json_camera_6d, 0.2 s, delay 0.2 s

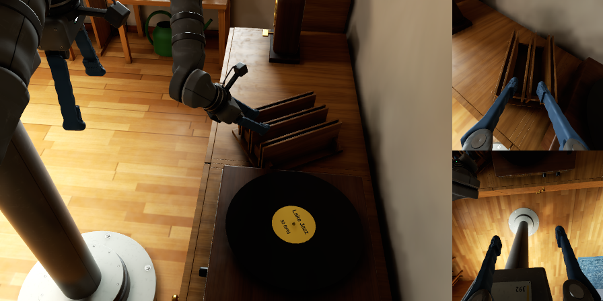R -237 -93 667, 0 67 74, -2 74 -67, 124. L 83 -77 1052, 65 26 71, 39 68 -61, 45. Camera 850, 0 -67 -74
{"right": {"position": [-0.237, -0.093, 0.667], "rotation": [1.000, 0.017, -0.015, -0.022, 0.743, -0.669], "gripper": 0.124}, "left": {"position": [0.083, -0.077, 1.052], "rotation": [0.647, -0.680, -0.343, 0.394, 0.684, -0.614], "gripper": 0.045}}

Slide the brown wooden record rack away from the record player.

{"right": {"position": [-0.237, -0.094, 0.667], "rotation": [1.000, 0.017, -0.015, -0.022, 0.743, -0.669], "gripper": 0.124}, "left": {"position": [0.107, -0.056, 1.090], "rotation": [0.647, -0.681, -0.343, 0.393, 0.684, -0.615], "gripper": 0.045}}
